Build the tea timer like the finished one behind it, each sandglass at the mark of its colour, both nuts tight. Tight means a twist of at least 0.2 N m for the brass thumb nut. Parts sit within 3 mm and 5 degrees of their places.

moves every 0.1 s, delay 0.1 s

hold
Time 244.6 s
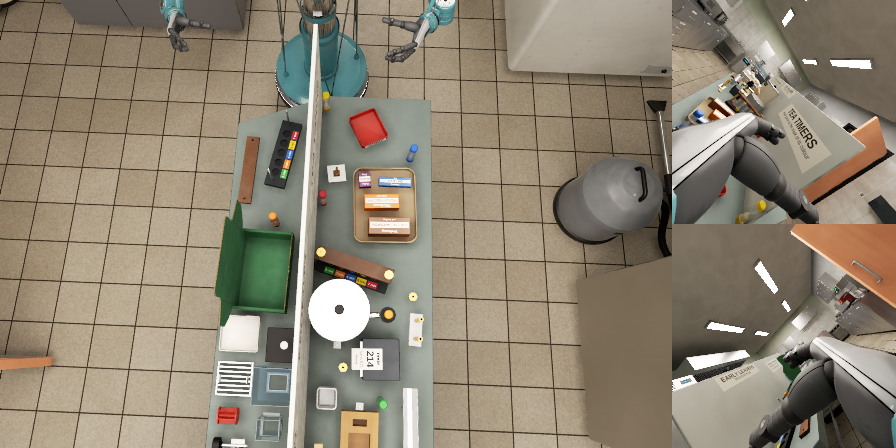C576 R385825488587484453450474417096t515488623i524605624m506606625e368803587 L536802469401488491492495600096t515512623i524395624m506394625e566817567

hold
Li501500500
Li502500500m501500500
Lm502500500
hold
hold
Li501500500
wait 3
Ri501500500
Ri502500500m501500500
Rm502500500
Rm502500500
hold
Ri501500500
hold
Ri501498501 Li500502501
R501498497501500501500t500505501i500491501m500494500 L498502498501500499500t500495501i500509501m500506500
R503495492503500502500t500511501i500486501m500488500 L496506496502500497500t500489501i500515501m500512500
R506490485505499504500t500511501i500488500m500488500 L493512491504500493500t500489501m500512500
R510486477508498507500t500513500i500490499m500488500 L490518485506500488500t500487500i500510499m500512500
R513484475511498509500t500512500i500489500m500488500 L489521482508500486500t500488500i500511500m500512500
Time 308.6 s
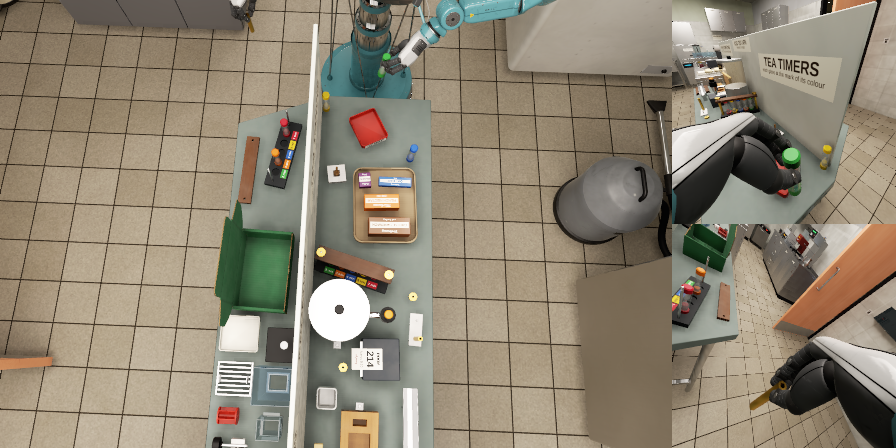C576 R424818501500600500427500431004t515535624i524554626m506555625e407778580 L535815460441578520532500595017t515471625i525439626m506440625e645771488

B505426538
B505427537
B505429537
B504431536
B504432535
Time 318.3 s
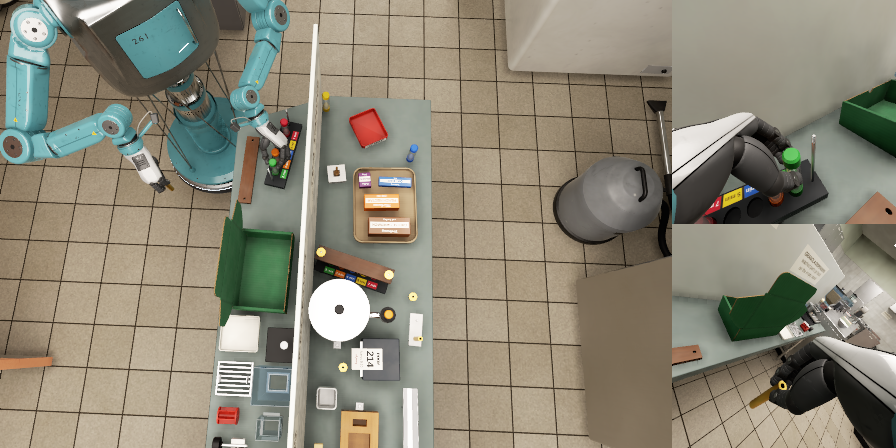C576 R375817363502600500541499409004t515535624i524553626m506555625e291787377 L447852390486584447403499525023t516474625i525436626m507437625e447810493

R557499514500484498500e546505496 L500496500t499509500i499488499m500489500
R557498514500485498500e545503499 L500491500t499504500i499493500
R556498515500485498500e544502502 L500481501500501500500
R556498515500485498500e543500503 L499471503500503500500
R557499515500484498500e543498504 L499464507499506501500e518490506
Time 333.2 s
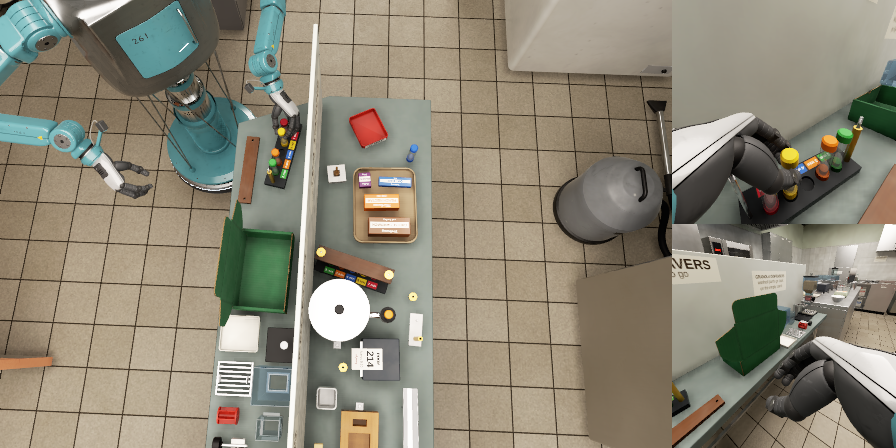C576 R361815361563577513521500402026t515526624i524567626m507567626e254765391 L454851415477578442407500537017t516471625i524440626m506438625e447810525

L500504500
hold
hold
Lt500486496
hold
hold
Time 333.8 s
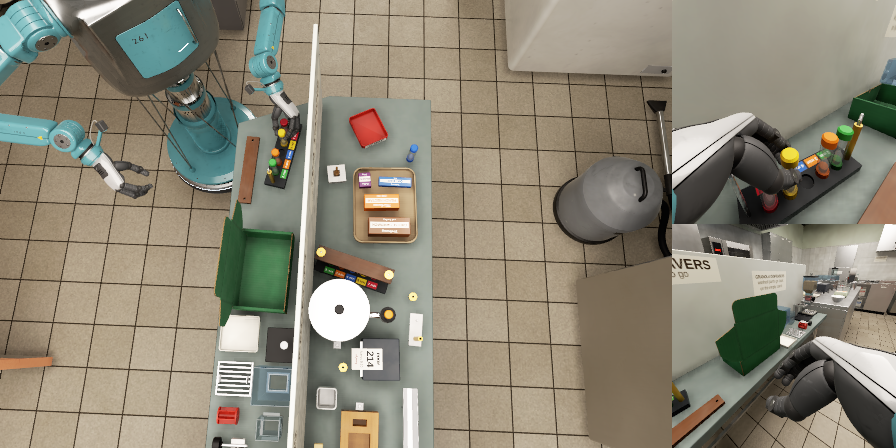C576 R361815361563577513521500402026t515526624i524567626m507567626e254765391 L454852415477578442407500537017t516471625i524440626m506438625e446811525

Lt500493498i499505499m500502499
L500500500t501500500i500499500m500501500
Lt500501500m500499500
Lt500501500i500498500m500498500
Lt500502500i500498500m500497500
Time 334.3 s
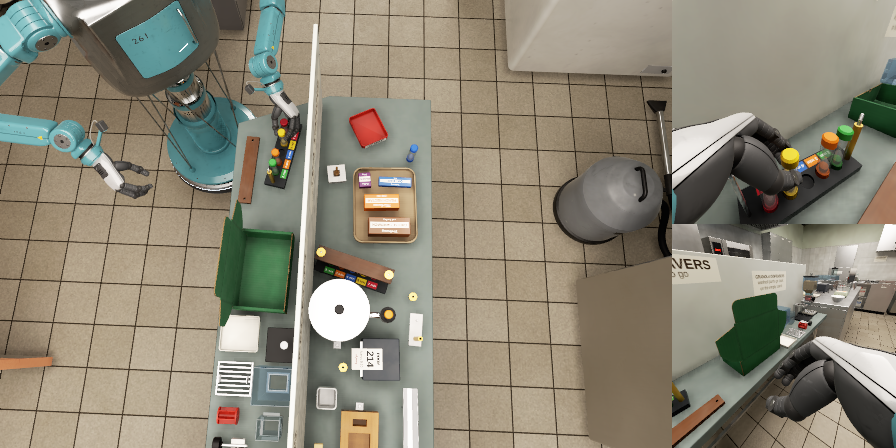C576 R361815361563577513521500402026t515526624i524567626m507567626e254765391 L454852415477578442407500537021t516473625i524438626m506437625e446811525

Lt500502500i500497500m500497500
Lt500508500i500489499m500492500
Lt500506500m500492500
hold
Lt499501500i500498500
L500498500
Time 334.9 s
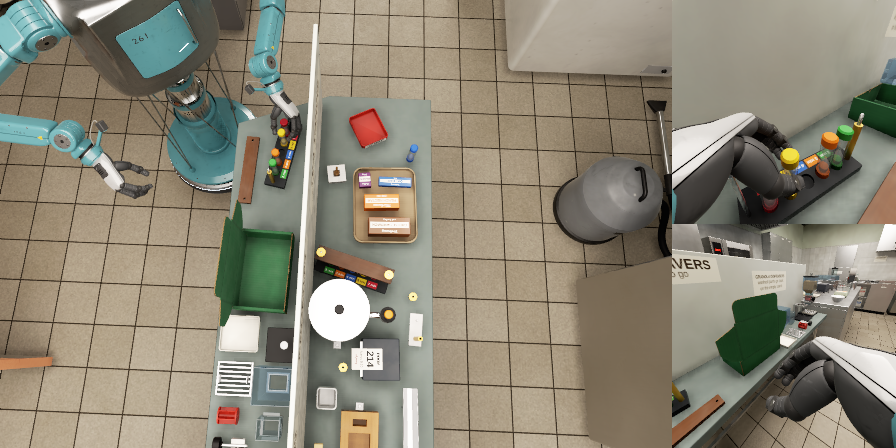C576 R361815361563577513521500402026t515526624i524567626m507567626e254765391 L454852415477578442407500537037t516479625i524427625m506428625e446811525

L500495500
L501490502500501500500
L503484506500503500500
L505478512500505500500
L508473520500509501500e529470523
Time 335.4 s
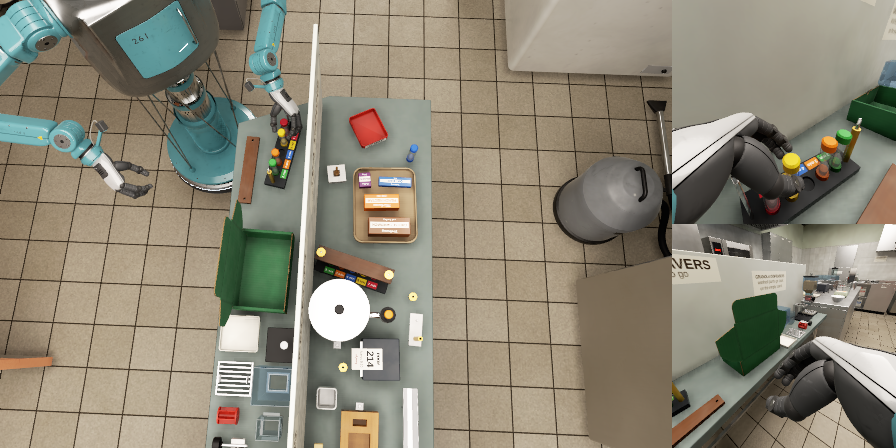C576 R361815361563577513521500402026t515526624i524567626m507567626e254765391 L454848416476578443408500538037t515480625i524427626m506427625e449809526

L507470526499512501500e534459530
L503468529499515501500
L494468528499517501500
L483468521499518501500
L475470514499517500500
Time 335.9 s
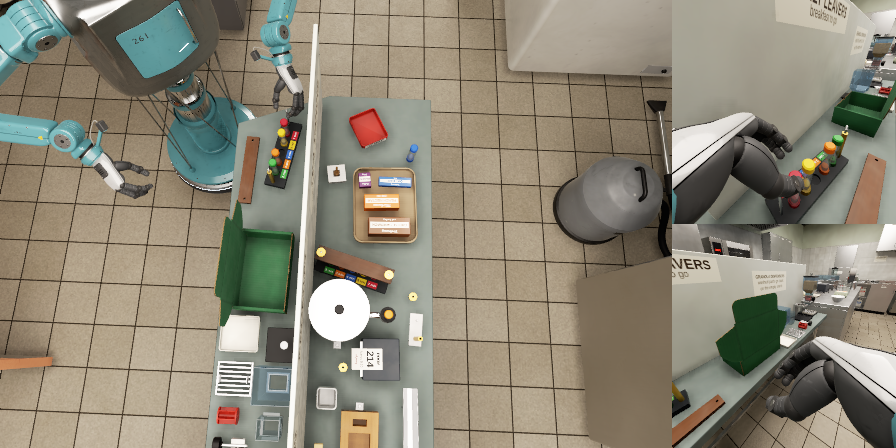C576 R361815361563576513521500402026t515526624i524567626m507567626e254765391 L455832429463577448418500558037t515480625i524427626m506427625e464788540

L473475506500515500500
L475481502500512501500
L482487500500508501500
L489493500499505500500
L495498500
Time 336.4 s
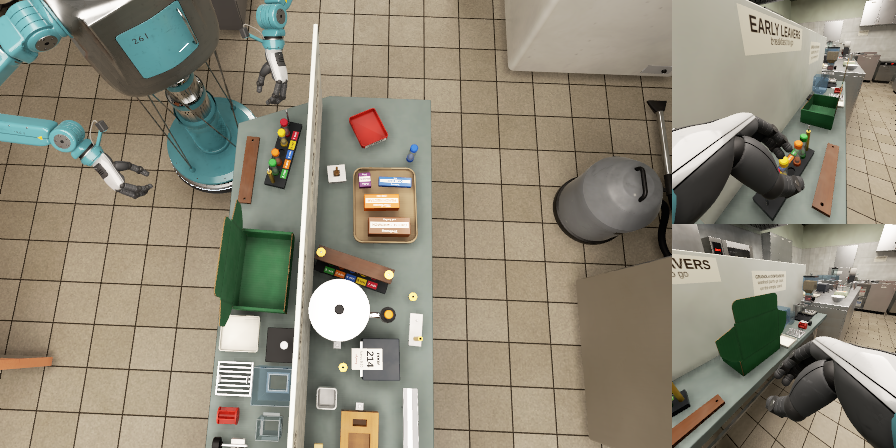C576 R361815361563577513521500402026t515526624i524567626m507567626e254765391 L443821433452577458434500575037t515480625i524427626m506427625e469778542

hold
L500500499
hold
L500500500
B497504498
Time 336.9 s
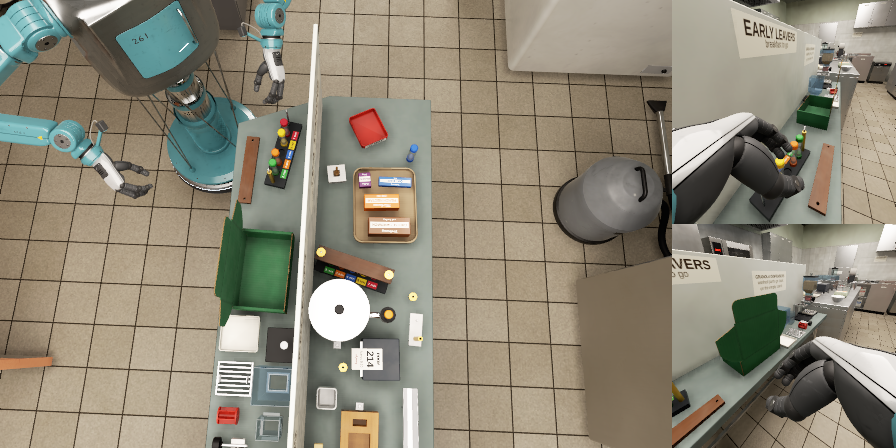C576 R361815361563577513521500402026t515526624i524567626m507567626e254765391 L441820433451577458436500577037t515480625i524427626m506427625e469778542

B490511494
B482521488
B475530483
B470537480
B465542477
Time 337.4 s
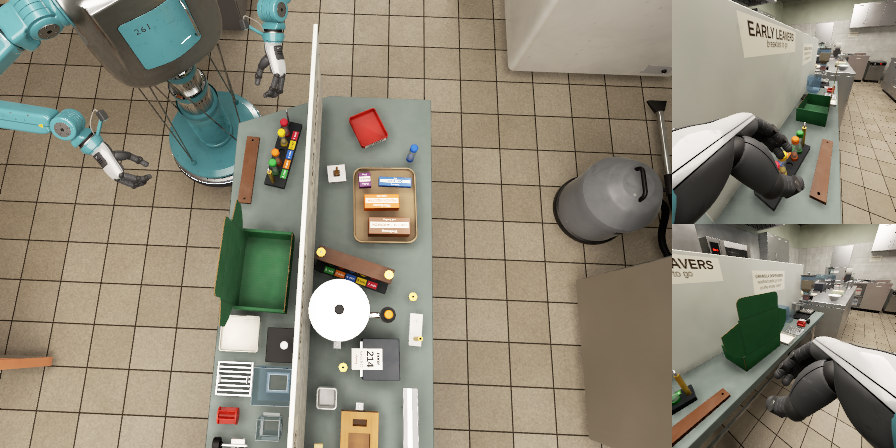C576 R359815371563576511518500402026t515526624i524567626m507567626e254765405 L442820440450577460438500579037t515480625i524427626m506427625e473778549

B461547474
B459550472
B459550472
B461548473
B464545475
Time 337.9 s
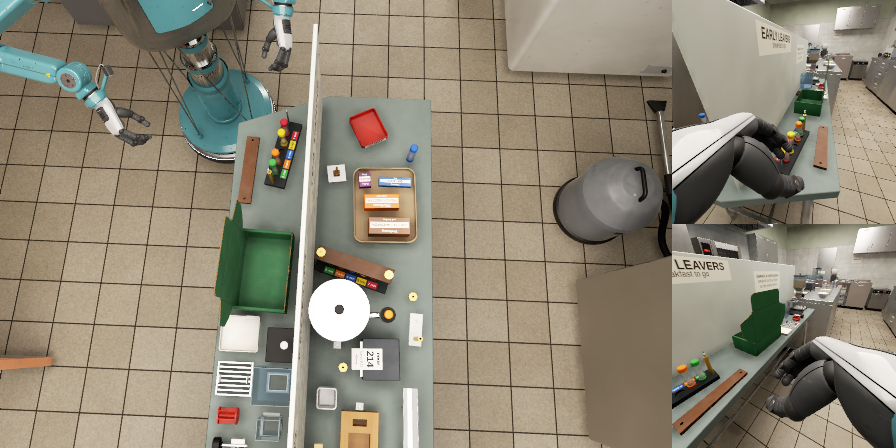C576 R357815404564576505508499400026t515526624i524567626m507567626e255765447 L446820464446577465446501584037t515480625i524427626m506427625e488778568

B468540478
B472533482
B478525486
B486516490
L499500498501500500500 B494507495
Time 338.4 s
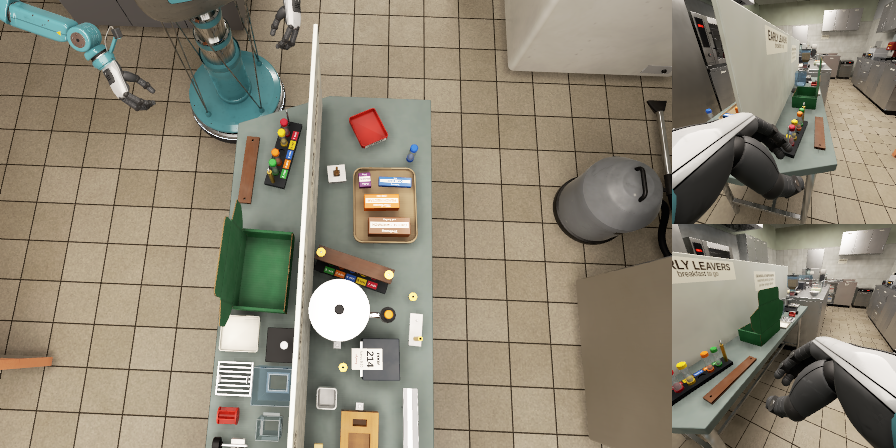C576 R358815429564577500500499400026t515526624i524567626m507567626e260765480 L451820483443576469453501588037t515480625i524427626m506427625e501778583

B499503498
B501505498
B501509495
B500514492
B500519489
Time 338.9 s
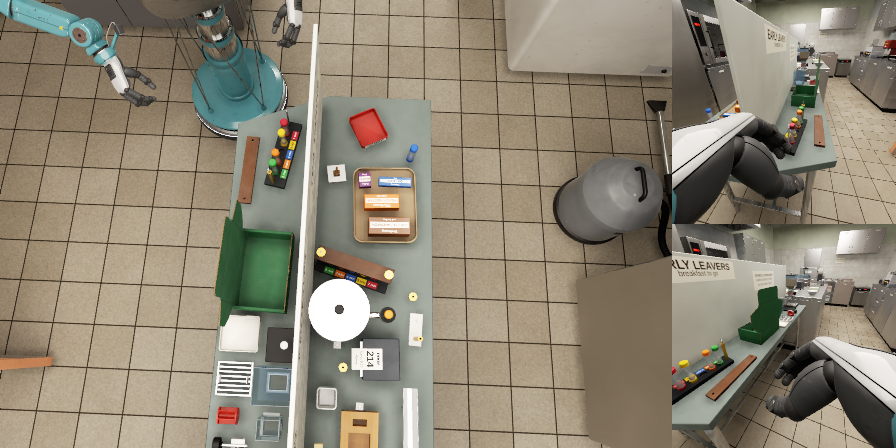C576 R358815432564576499499500400026t515526624i524567626m507567626e261765485 L453820483443577471454500589037t515480625i524427626m506427625e505778584

B500523487
B501527484
B501530482
B501534479
B502538477
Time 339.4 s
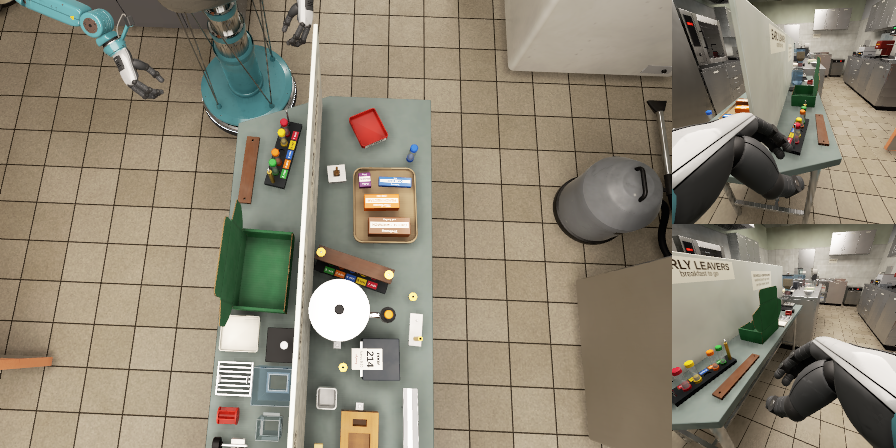C576 R364815438564576495493500400026t515526624i524567626m507567626e270765496 L461820485441577474459500591037t515480625i524427626m506427625e518778582

B502542475
B502546473
B502549471
B503552469
B503555468
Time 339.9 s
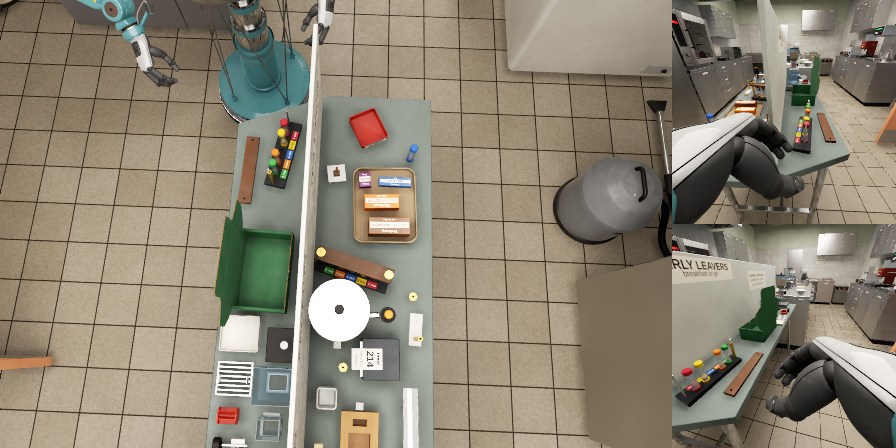C576 R375815448564576489484500401026t515526624i524567626m507567626e287765515 L477820485439577480468500595037t515480625i524427626m506427625e543778576

B503557466
B503560464
B504563462
B504565461
B504567460
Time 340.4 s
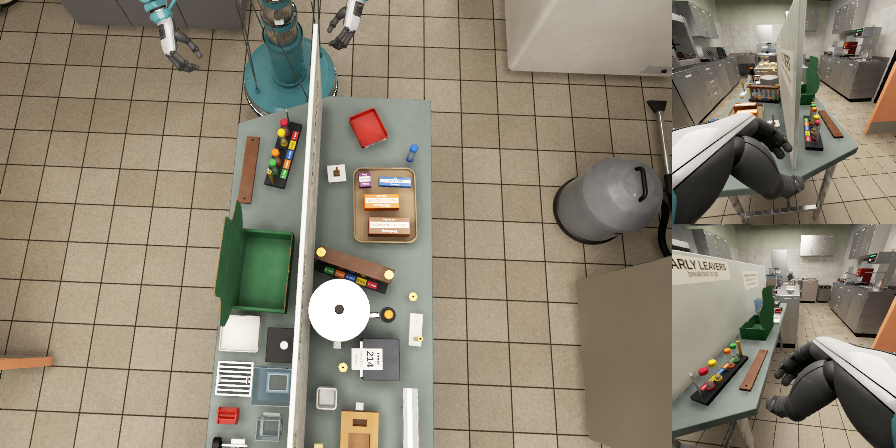C576 R392815460562576481471500404026t515526624i524567626m507567626e314765538 L497820483437577488481500598037t515480625i524427626m506427625e575778564

B504569459
B504571458
B504572457
B504573457
B505574456
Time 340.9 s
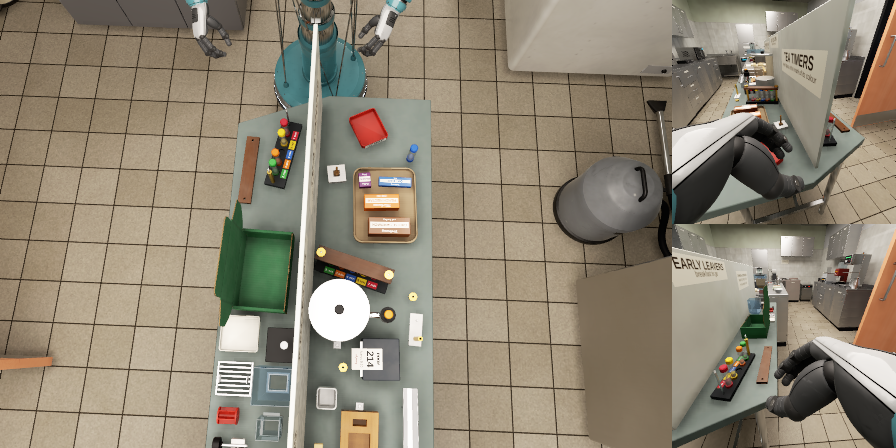C576 R413815471558576471456500410026t515526624i524567626m507567626e349765560 L521820477436577498497500600037t515480625i524427626m506427625e610778545

B505575455
B505575455
B505575456
B505575456
B504574455
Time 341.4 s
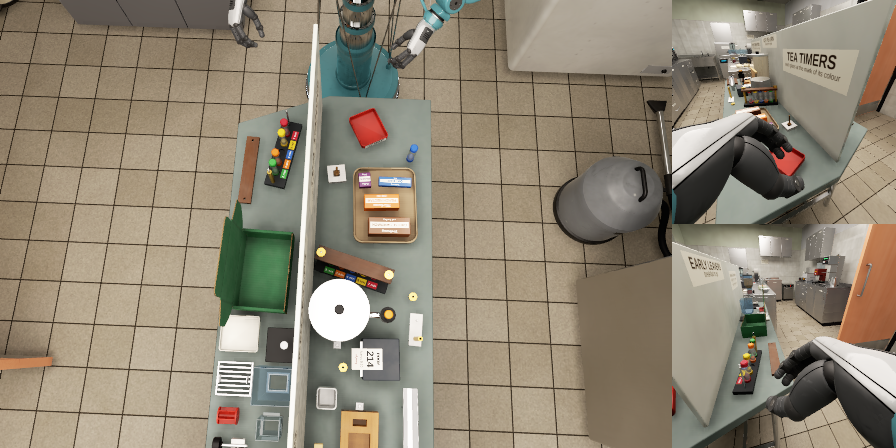C576 R438815478552576462441499419026t515526624i524567626m507567626e389765577 L546820466437577509514500599037t515480625i524427626m506427625e645778518

B504574455
B505573456
B505572457
B504571458
B504569459
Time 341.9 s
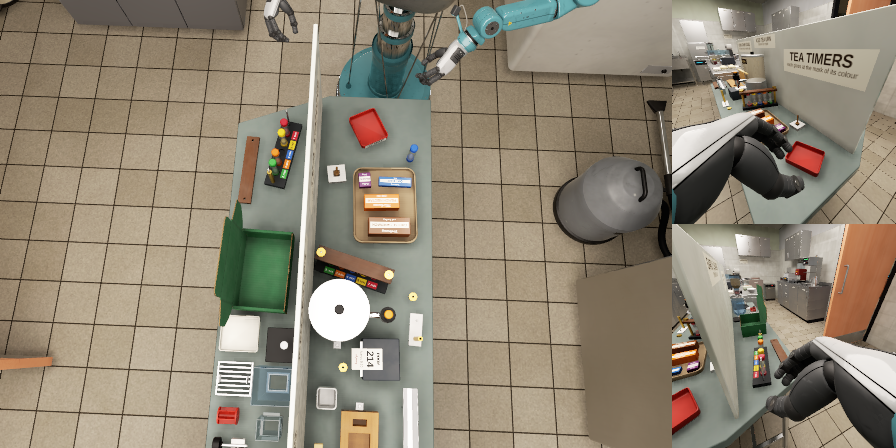C576 R464815482545576454429499430026t515526624i524567626m507567626e432765588 L567820452439577520530500595037t515480625i524427626m506427625e674778487

B504567460
B504565461
B503563463
B503561464
B503558465
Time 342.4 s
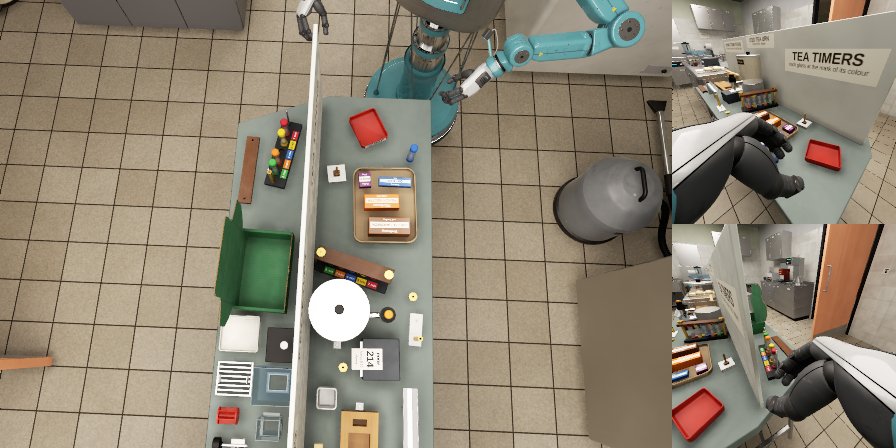C576 R487815481537577448419500441026t515526624i524567626m507567626e472765591 L585820436443577529544500590037t515480625i524427626m506427625e696778454

B503555467
B503552469
B503549471
B502545473
B501542475
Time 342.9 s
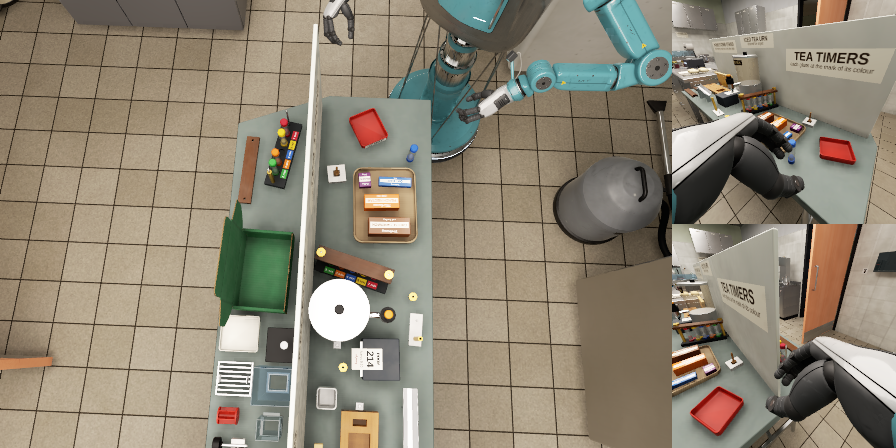C576 R506815478531577443412500452026t515526624i524567626m507567626e504765589 L597820421447577535555500583037t515480625i524427626m506427625e709778426

B501538477
B502535480
B502531482
B501527484
B500522486
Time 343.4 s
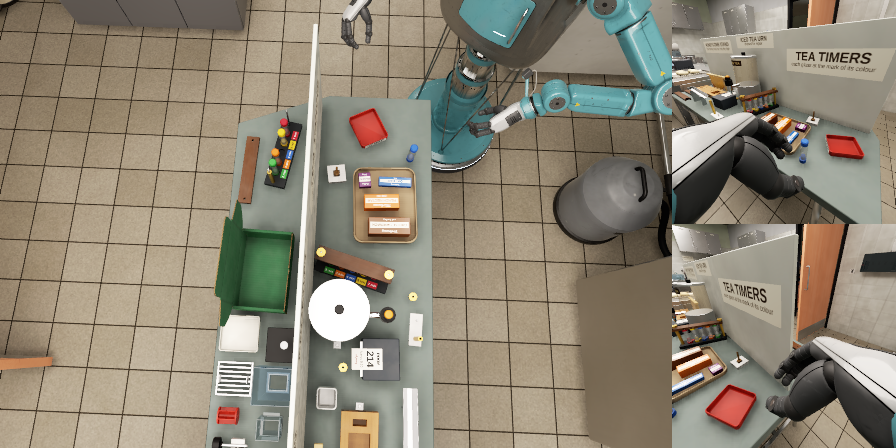C576 R518815474526577441409500459026t515526624i524567626m507567626e526765585 L604820410450577540562500579037t515480625i524427626m506427625e717778405

B500518489
B500514492
B501510494
B501506497
B500503498
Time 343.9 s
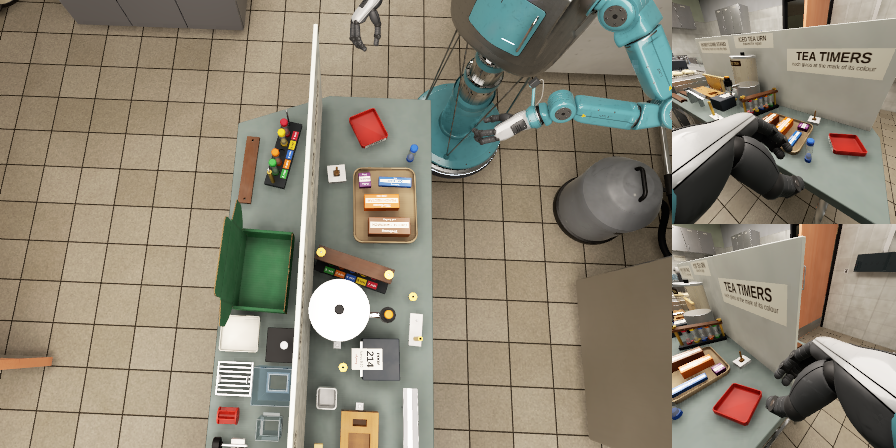C576 R524815473523577440407500463026t515526624i524567626m507567626e536765583 L608820405451577542565500576037t515480625i524427626m506427625e719778396

B501505496
B504511492
B507518487
B509525481
B511532476
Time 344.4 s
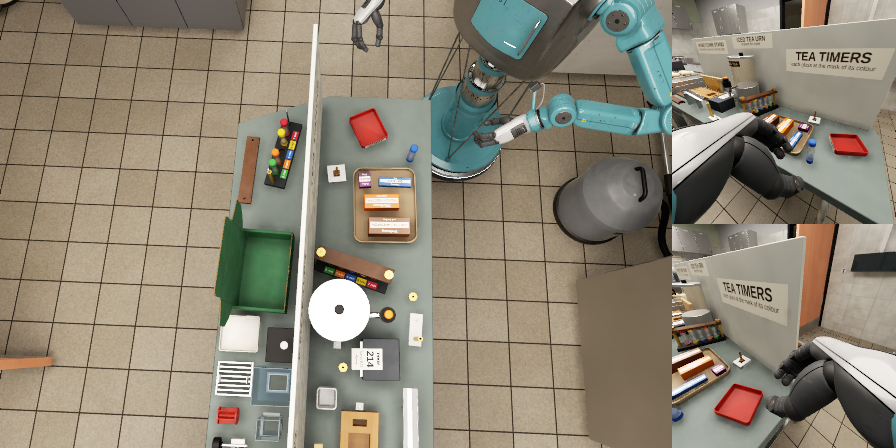C576 R525815472522576439406500465026t515526624i524567626m507567626e540765581 L607820402452577543567500574037t515480625i524427626m506427625e719778389

B514538472
B516543468
B518548464
B520553461
B521556458
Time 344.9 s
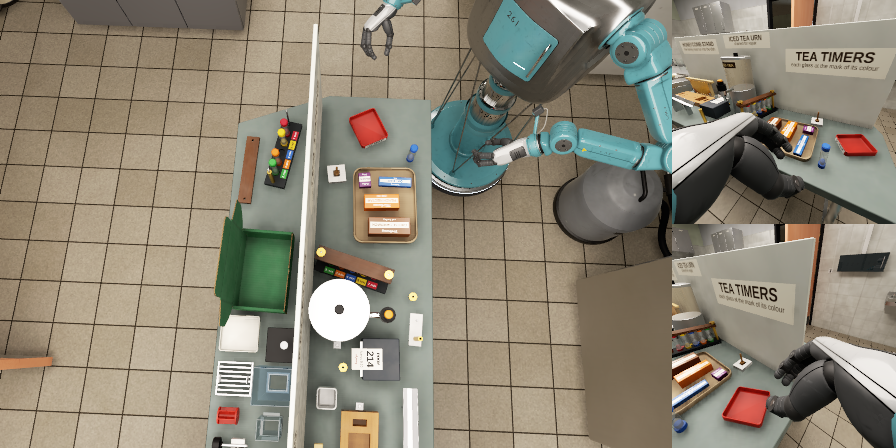C576 R532815464515576437403500476026t515526624i524567626m507567626e559765571 L606820385458577548575500566037t515480625i524427626m506427625e716778361

B523559455
B524562453
B525565452
B526566451
B526567450
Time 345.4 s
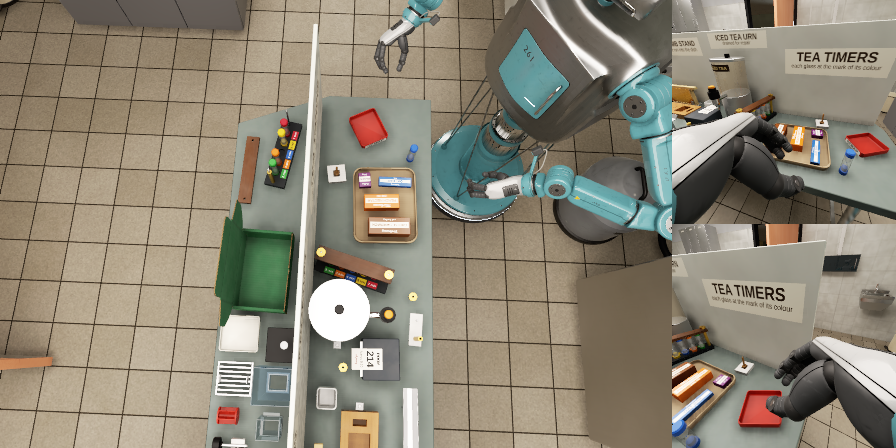C576 R541815451504576436400500493026t515526624i524567626m507567626e586765552 L601820361466577554585500553037t515480625i524427626m506427625e705778317

B526567449
B526566450
B525564451
B524563453
B523560455
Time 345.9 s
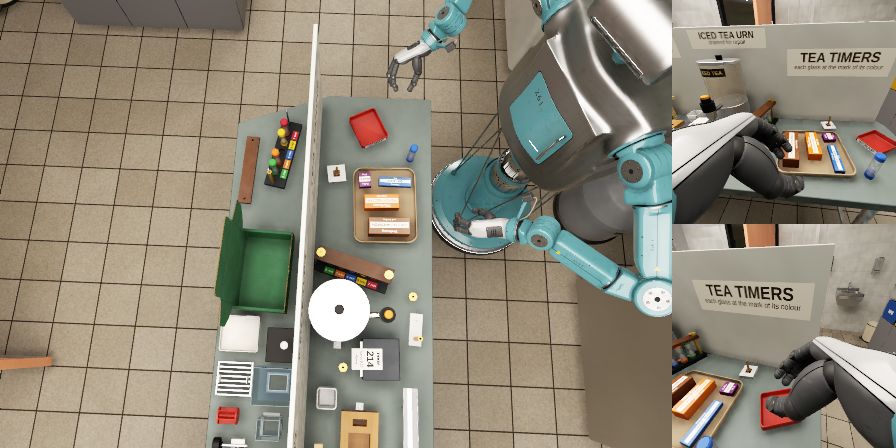C576 R549815434492577436401500512026t515526624i524567626m507567626e612765525 L590820335477577560593500536037t515480625i524427626m506427625e684778273

B522557457
B521553460
B519549463
B516544467
B514539471
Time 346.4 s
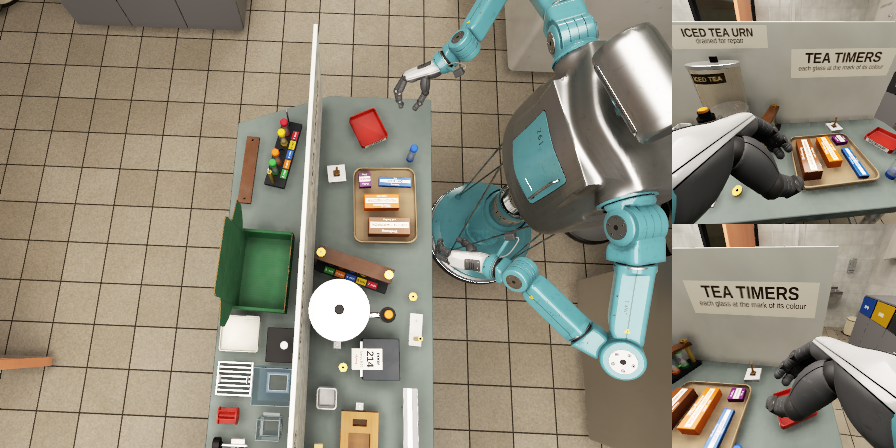C576 R552815420482577438404500528026t515526624i524567626m507567626e629765499 L577820315487577563598500520037t515480625i524427626m506427625e659778239

B512533476
B510527480
B507520485
B504513490
B502507495
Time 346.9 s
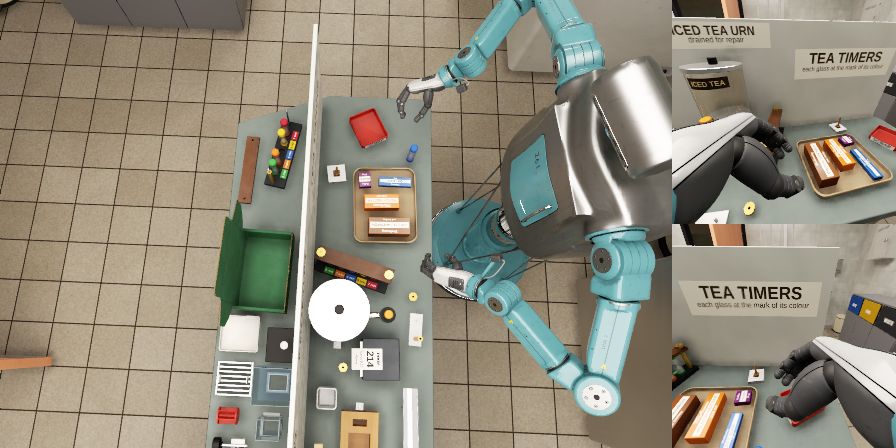C576 R553815411477577440407500536026t515526624i524567626m507567626e636765484 L568820305493577564599500512037t515480625i524427626m506427625e644778222

hold
hold
hold
hold
hold
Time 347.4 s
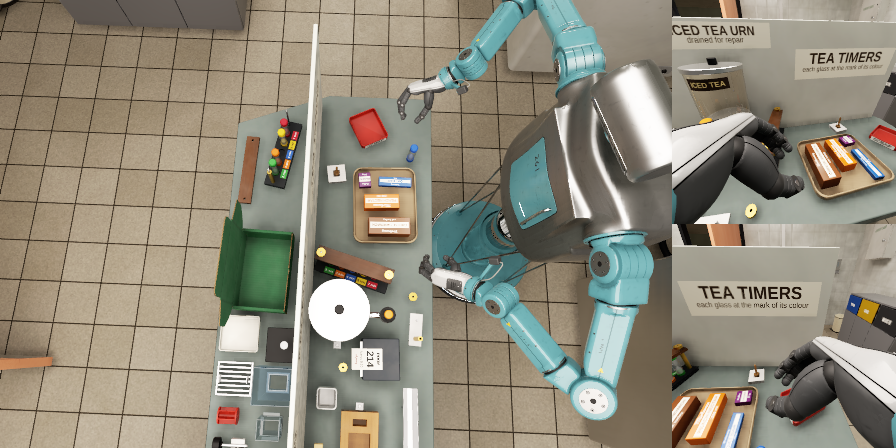C576 R553815411476577440407500537026t515526624i524567626m507567626e637765483 L568820304493577564599500511037t515480625i524427626m506427625e643778220

R502505499t500497500i500503500m500503500 L499501496499499500500t500498500i500501500
R505511498500501500500t500492500i500508500m500509500 L499503492497498499500t500493499i500503500m500502500
R509521496500502500500 L498505484494496498500t500498500i500502500
R513530494500503500500 L497508476491494497500
R516540493500504500500 L495510469488492496500
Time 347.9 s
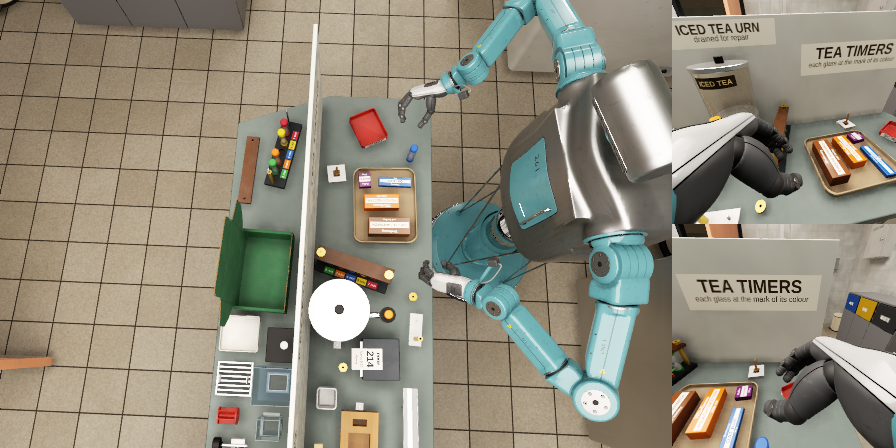C576 R556821410475577441408500539040t515520624i524574626m507575626e639770481 L567821299492580559599499515032t515476624i524430626m506429625e643776220

R518544492500504500500 L494512465487491495500t500501500
R516540492500503500500 L494512462486491495500
R512533494500502500500e516524485 L494513462486490495500
R507522497 L494513462486490495500
R504513499500501499500 L494513462486490495500
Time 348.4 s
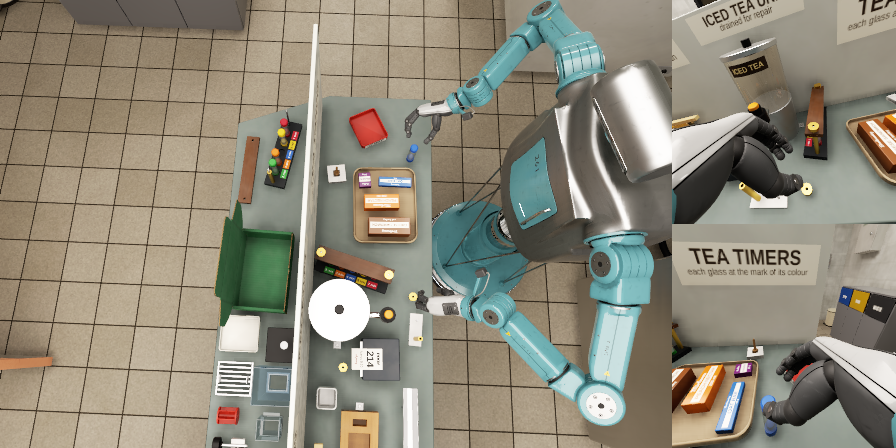C576 R563841406472576442410500543042t515518624i524575626m507576626e650788473 L564828280492593537595496532033t515477625i524430626m506429625e643773218

R502506499 L493513462485491495500
L493514463485491495500
L494514464486490495500
L494514466487491495500
L495513471489493496500
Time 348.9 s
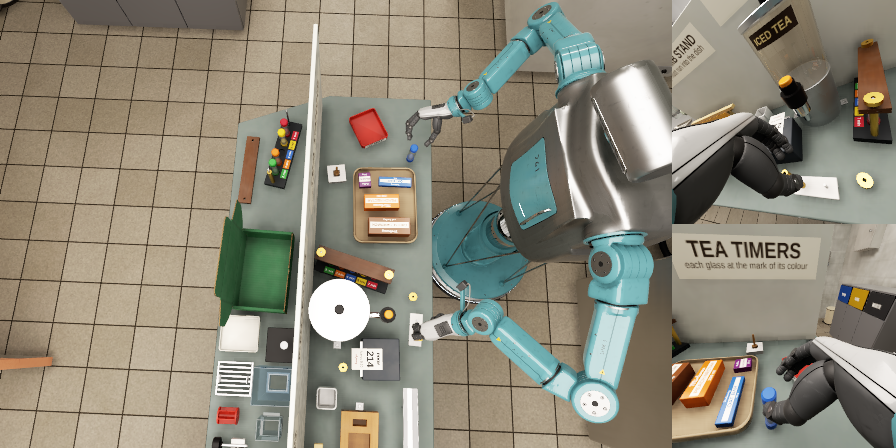C576 R564843406472577442410500544042t515518624i524575626m507576626e652790471 L561836259496599511588498548033t515477625i524430626m506429625e641775219

L496512478491494497500
L498509487494496498500
L499506493
hold
hold
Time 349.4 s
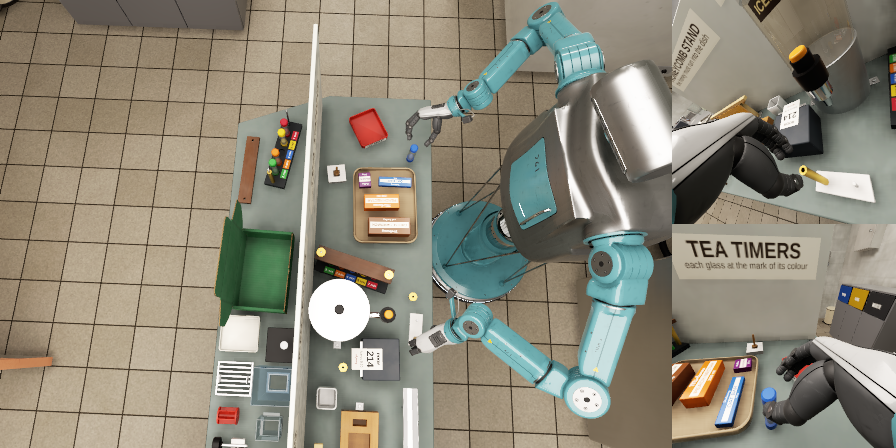C576 R564843406472577442410500544042t515518624i524575626m507576626e652790471 L559840250500600500584500554033t515477625i524430626m506429625e639779221

hold
R499504500 L500504501
R498508498 L500508501
R497513496 L500513501
R497517494 L500515500e498505503
R497518494 L500517500e498505503
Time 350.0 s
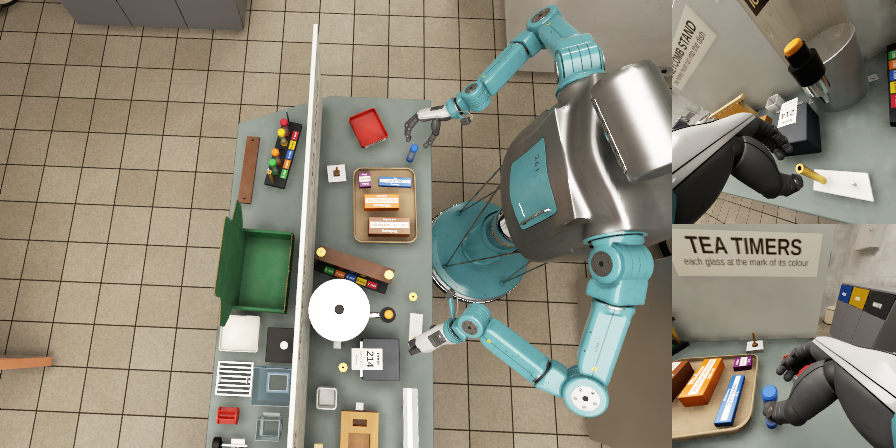C576 R563846405472577442410500544042t515518624i524575626m507576626e652793470 L559843251500600500584500554033t515477625i524430626m506429625e639780222

R497517494 L499516500
R498513494 L500512500
R498508496 L500508500
R499504499
hold
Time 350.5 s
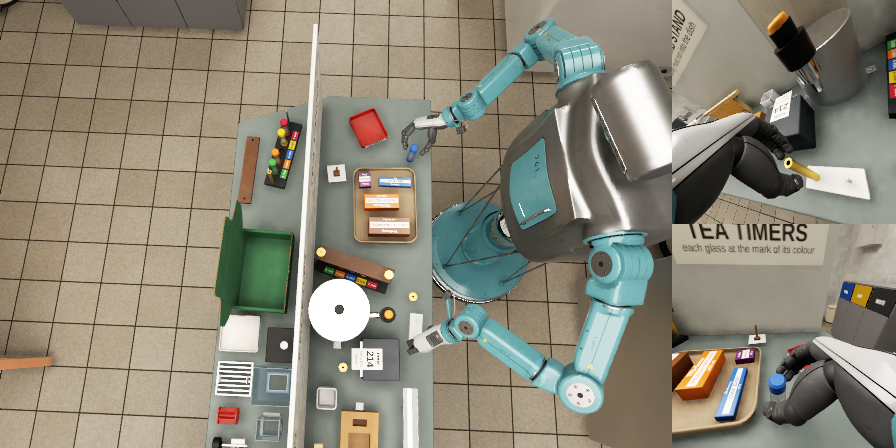C576 R562853402472577442410500544042t515518624i524575626m507576626e652799464 L559850251500600500584500554033t515477625i524430626m506429625e639783223

hold
hold
Rt500505500i500494500m500494500 L500501500t500494500i500506500m500505500
R500501500
Rt500505500i500494500 Li500506500
Rt500504500i500493500m500494500 Lt500495500i500506500m500505500
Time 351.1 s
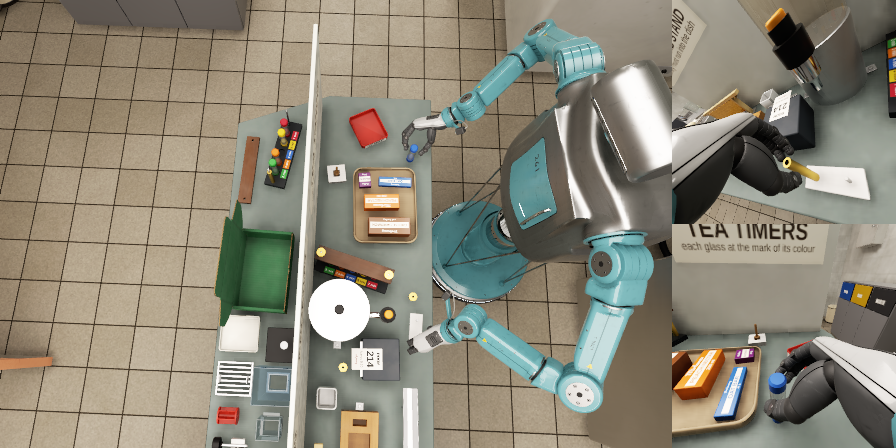C576 R562854402472577442410500544034t515522624i524570626m507571626e652799464 L559851251500600500584500554024t515472625i524434626m506433625e639783223

Rt500504500i500493500m500494500 Lt500495500i500506500m500505500
Ri500493500m500494500 Li500506500
Rt500504500i500493499m500494499 Lt500495500i500506500m501505500
Rt500504500i500493500m500494500 Lt500495500i500506500m501505500
Rt500499500i500498500m500495500 Lt500495500i500507500m500505500
